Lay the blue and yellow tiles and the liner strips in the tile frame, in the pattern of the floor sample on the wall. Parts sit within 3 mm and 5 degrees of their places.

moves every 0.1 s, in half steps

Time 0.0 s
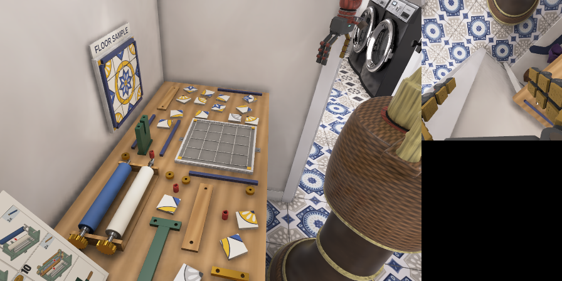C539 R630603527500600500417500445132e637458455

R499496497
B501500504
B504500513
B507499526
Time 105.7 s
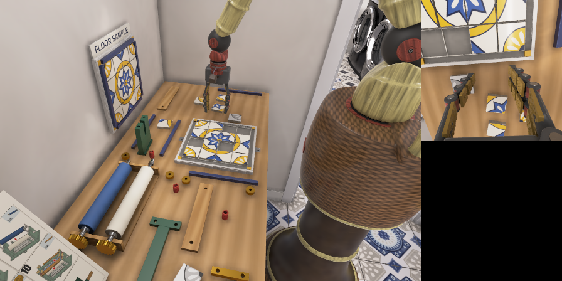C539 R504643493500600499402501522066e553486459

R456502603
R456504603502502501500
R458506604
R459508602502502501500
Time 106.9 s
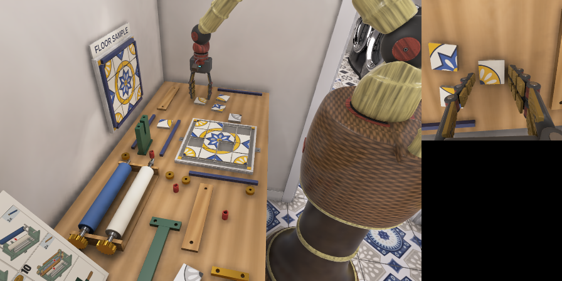C539 R488650531500600500403500524066e547510479

hold
hold
R500496496
R501496494
hold
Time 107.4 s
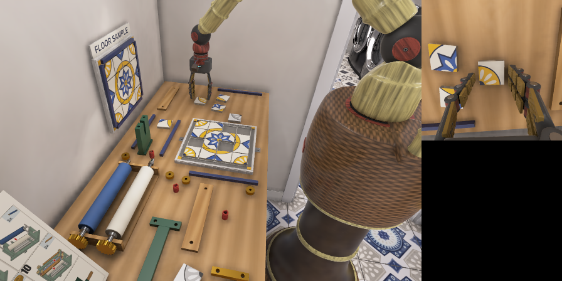C539 R488650531500600500403500524066e547510479

hold
hold
R499504497
R500512496500502500500
R500516496
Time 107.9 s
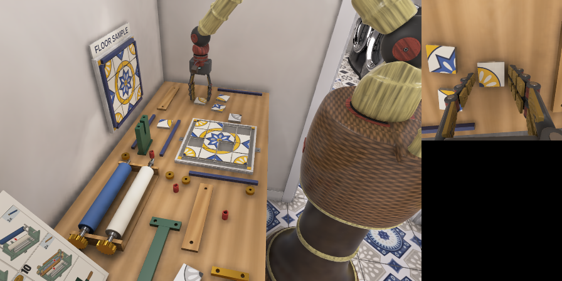C539 R487652531500600500403500525066e546511479

R502512496
R502506496
hold
hold
R501496498499500502479
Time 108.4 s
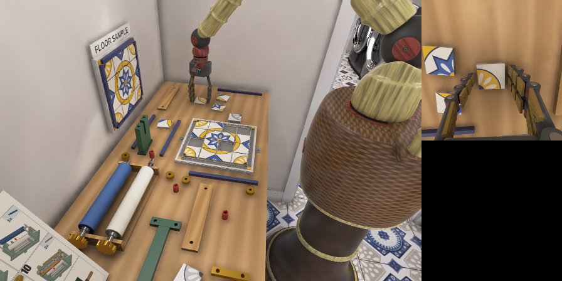C539 R487654530500600500403500525066e546513480

hold
R503496499500500500500
hold
hold
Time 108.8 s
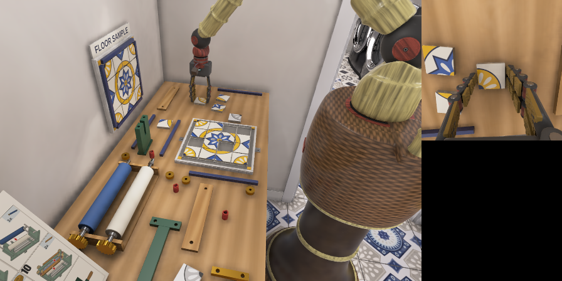C539 R487654531500600500403500525055e546513480

hold
hold
hold
R502494496
